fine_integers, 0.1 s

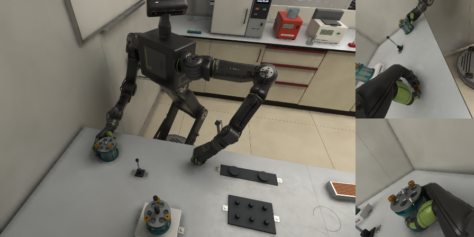R 514 86 37, 30 88 -36, 95 -28 13, 72, tips 15 10 125, 21 103 125, 4 91 126, -13 93 122, -27 93 108. L 236 451 16, 0 0 -100, -77 64 0, 13, tips 15 -33 124, 24 -60 125, 7 -61 125, -10 -40 66, -21 -39 59. Base. Camera 726 740 824, -54 -49 -69, -68 73 1
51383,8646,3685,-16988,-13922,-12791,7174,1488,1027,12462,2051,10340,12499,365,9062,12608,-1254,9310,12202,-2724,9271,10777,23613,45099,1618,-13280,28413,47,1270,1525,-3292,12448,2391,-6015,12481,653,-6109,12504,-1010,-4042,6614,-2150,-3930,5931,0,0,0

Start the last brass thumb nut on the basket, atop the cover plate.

51366,8638,3706,-17012,-13980,-12791,5685,1483,3527,12168,2220,9179,12833,304,8116,12445,-1198,8929,12214,-2715,9278,10773,23614,45100,1609,-13281,28413,46,0,1631,-4515,11962,2292,-5415,12281,555,-5561,12241,-1010,-4041,6346,-2045,-3929,5663,-13,12,-2
